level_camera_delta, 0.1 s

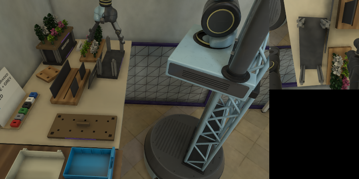R -152 482 891, -8 100 1, -99 -8 12, 150, tips 0 -88 179, 30 91 178, 0 85 182, -30 91 178. Base. Camera 1521, 0 70 71, 100 0 0

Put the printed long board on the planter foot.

R499501500500500500503t500495498i500499500m500507497r500499500 B500500500
